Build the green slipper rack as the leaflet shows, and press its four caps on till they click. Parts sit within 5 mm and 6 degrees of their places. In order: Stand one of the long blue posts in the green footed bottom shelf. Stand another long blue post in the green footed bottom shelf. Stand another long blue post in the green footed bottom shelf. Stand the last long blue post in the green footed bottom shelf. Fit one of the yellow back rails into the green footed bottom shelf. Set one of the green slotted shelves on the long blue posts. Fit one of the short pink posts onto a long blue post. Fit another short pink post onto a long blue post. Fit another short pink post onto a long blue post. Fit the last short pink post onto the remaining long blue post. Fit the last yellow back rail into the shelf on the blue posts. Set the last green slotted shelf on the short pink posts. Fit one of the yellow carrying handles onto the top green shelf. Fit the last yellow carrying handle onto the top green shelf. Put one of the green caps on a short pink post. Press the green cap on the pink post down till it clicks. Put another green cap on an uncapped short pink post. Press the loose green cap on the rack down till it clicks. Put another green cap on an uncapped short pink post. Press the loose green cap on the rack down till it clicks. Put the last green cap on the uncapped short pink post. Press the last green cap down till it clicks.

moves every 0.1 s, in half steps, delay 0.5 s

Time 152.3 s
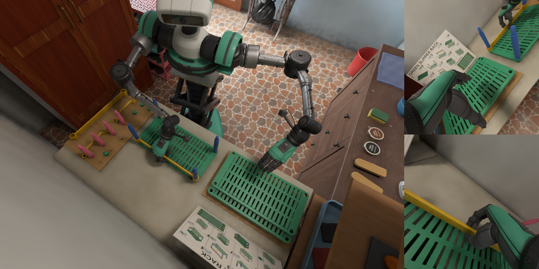C563 R458742338498600497440497420017t515530625i524562625m507562625r490543557l478540552e411681417 L578705322499600500580501560096t515512623i521394624m504394625r487393622l472396602e611663417

R500444502r500500502e492468500
R498428502l500500502e492464500
R498422500e494466500
R500422500l501500501e496464500
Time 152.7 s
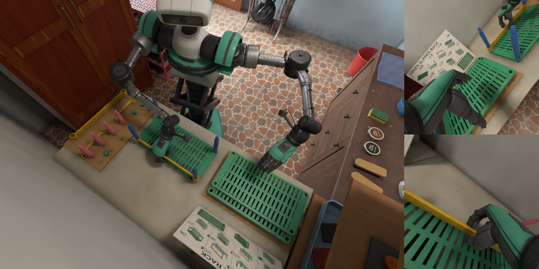C563 R458741338498600497440497420022t515528625i524565625m507565625r490540563l478539556e411680417 L578705322499600500580501560096t515512623i521394624m504394625r487393622l472396602e611663417

R502432500
R500448500
R500466500
R500484500
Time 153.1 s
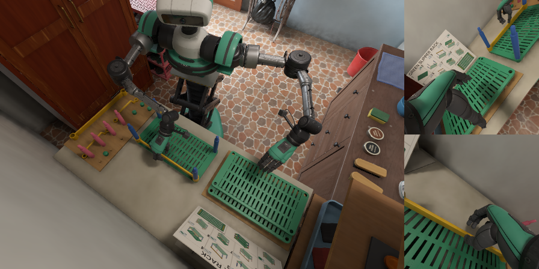C563 R458731338498600497440497420022t515528625i524565625m507565625r490540565l478539558e410675417 L578705322499600500580501560096t515512623i521394624m504394625r487393622l472396602e611663417

hold
hold
hold
hold
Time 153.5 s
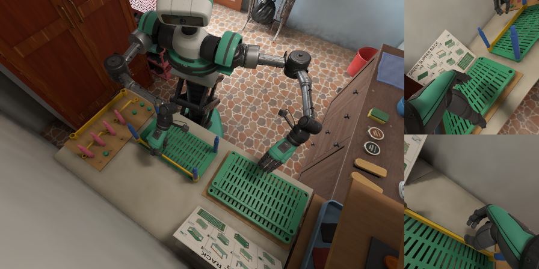C563 R458717338498600497440497420022t515528625i524565625m507565625r490540566l479539559e410669417 L578705322499600500580501560096t515512623i521394624m504394625r487393622l472396602e611663417

hold
hold
R500502502
hold
R500500500
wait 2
B500501501
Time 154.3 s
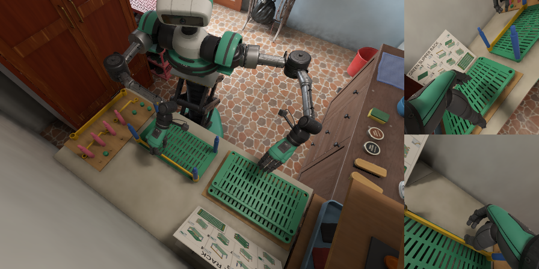C563 R458715338498600497440497420022t515528625i524565625m507565625r490540566l479539559e410668417 L578705322499600500580501560096t515512623i521394624m504394625r487393622l472396602e611663417

B499505502
B498510505
B496516508
B495521511
B494527513
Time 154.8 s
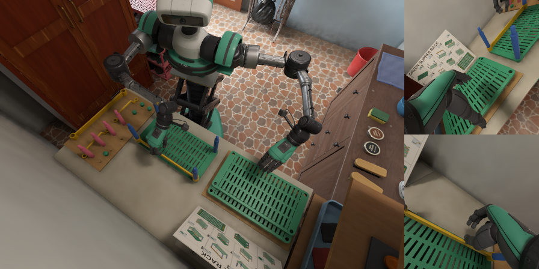C563 R458716338498600497440497420022t515528625i524565625m507565625r490540566l479539559e410668417 L578705322499600500580501560096t515512623i521394624m504394625r487393622l472396602e611663417

B493532515
B492536518
B491540520
B490543522
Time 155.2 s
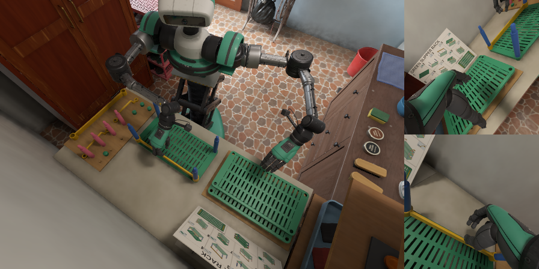C563 R463716337499600497441497419022t515528625i524565625m507565625r490540566l479539559e414668415 L583705323500600500580500561096t515512623i521394624m504394625r487393622l472396602e615663418

B489547523
B488549524
B488552525
B488553526
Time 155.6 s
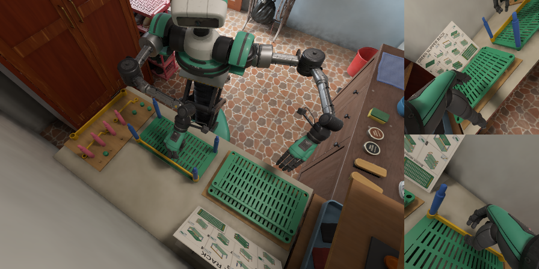C563 R481716333499600497444497417022t515528625i524565625m507565625r490540566l479539559e429668410 L601705324500600500577500564096t515512623i521394624m504394625r487393622l472396602e630663421

B488554527
B487553527
B487553527
B487552526
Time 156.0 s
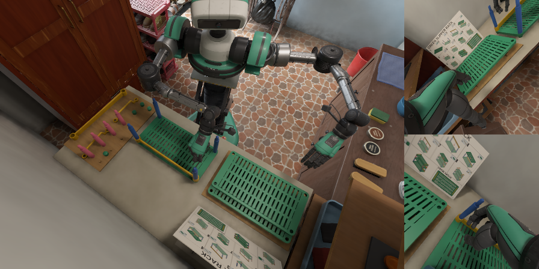C563 R508716329499600497450497414022t515528625i524565625m507565625r490540566l479539559e451668402 L629705328500600500573501569096t515512623i521394624m504394625r487393622l472396602e651663426

B488551525
B489548524
B490545523
B490542521
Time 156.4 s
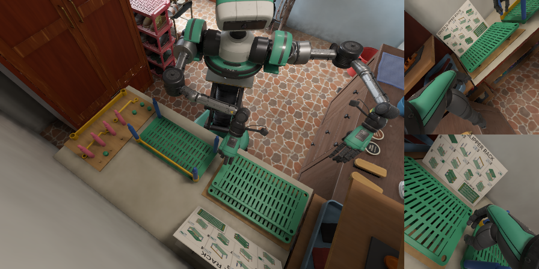C563 R541716327499600497456497410022t515528625i524565625m507565625r490540566l479539559e478668396 L662705335500600500568501574096t515512623i521394624m504394625r487393622l472396602e676663434

B491539519
B492535517
B494529515
B495524512
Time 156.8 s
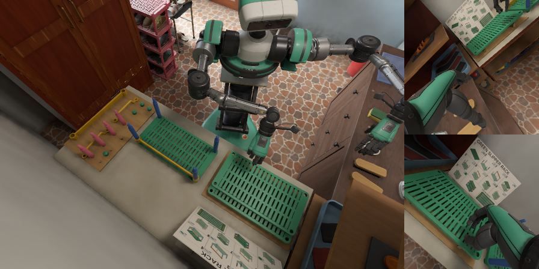C563 R572715327499600497463497407022t515528625i524565625m507565625r490540566l479539559e504668391 L692705344499600499562501578096t515512623i521394624m504394625r487393622l472396602e699663444

B496519509
B497514507
B498508504
hold
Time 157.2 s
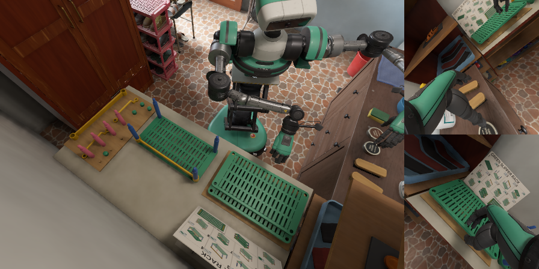C563 R596715329499600497468497405022t515528625i524565625m507565625r490540566l479539559e525668389 L715705352499600499558501582096t515512623i521394624m504394625r487393622l472396602e716663452

hold
hold
hold
hold
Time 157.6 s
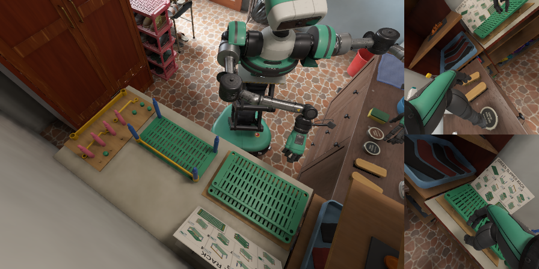C563 R608716330499600497471497404022t515528625i524565625m507565625r490540566l479539559e536668388 L726705356499600499555501583096t515512623i521394624m504394625r487393622l472396602e725663457

hold
hold
hold
hold
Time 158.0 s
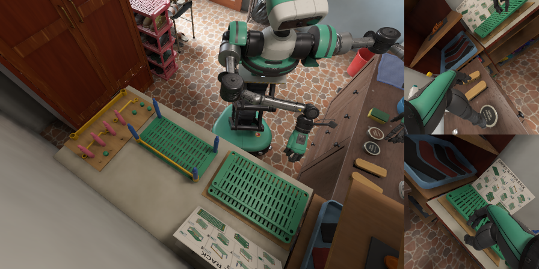C563 R609716330500600497471497404022t515528625i524565625m507565625r490540566l479539559e537668388 L727705357500600499555501583096t515512623i521394624m504394625r487393622l472396602e726663457

L498502500500502498500
L490512496498512490500
L478526491499528480500
L464540487497544468500
L453552481493560458500
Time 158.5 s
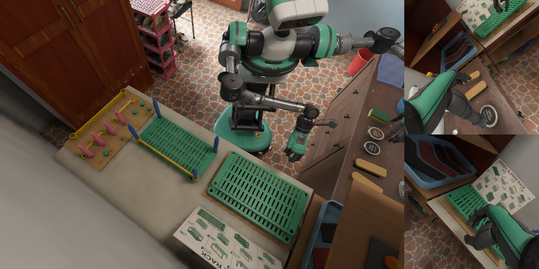C563 R609716330500600497471497404022t515528625i524565625m507565625r490540566l479539559e537668388 L727705357500600499555501583096t515512623i521394624m504394625r487393622l472396602e726663457

L441560476489578448500
L427566474488594442500
L413568472484606440500
L397564471480616439500
